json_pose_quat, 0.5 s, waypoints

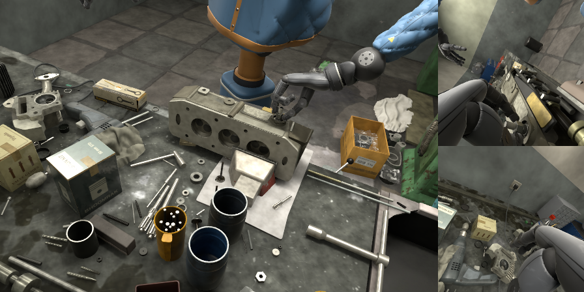R 524 79 366, 0 0 -100, 100 0 0, 96, tips 17 -13 122, 29 106 123, 6 107 125, -18 107 121. L 218 426 182, 46 3 -89, -47 86 -21, 6, tips 17 -30 124, 25 -62 125, 6 -44 75, -13 -40 67. Camera 712 892 647, -42 -61 -68, -87 49 9
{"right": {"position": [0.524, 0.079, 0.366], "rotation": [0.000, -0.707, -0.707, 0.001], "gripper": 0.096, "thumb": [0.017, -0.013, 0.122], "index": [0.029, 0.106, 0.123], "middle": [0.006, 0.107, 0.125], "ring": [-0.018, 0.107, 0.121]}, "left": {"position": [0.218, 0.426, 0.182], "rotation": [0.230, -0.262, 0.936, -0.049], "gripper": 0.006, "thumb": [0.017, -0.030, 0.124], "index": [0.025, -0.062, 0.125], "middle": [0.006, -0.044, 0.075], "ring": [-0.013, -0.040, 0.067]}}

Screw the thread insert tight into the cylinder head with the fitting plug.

{"left": {"rotation": [0.231, -0.242, 0.941, -0.053], "gripper": 0.000, "thumb": [0.021, -0.063, 0.109], "index": [0.022, -0.028, 0.108], "middle": [0.006, -0.044, 0.072], "ring": [-0.013, -0.040, 0.064]}}
